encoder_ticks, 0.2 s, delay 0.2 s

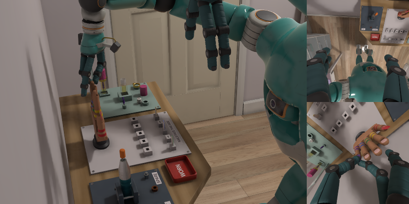R joints 122 72 -73 84 99 -97 -10, 591 -265 980, 10 0 -100, 63 77 6, 26, tips 0 -3 142, 12 74 147, -12 6 143. L joints 163 64 -86 85 -48 114 -26, 417 139 1208, 0 0 -100, 0 -100 0, 126, tips 0 75 145, 12 -74 147, -12 -74 147. Torso joints 366. Base. Camera 668 794 1484, -20 -85 -49, -97 25 -5
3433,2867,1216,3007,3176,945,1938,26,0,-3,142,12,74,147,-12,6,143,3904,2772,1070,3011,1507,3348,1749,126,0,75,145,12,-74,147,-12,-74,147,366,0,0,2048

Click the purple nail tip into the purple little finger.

3433,2866,1216,3006,3176,946,1938,51,0,-27,144,12,63,147,-12,24,144,3904,2772,1070,3011,1507,3348,1750,126,0,75,145,12,-74,147,-12,-74,147,366,0,0,2048
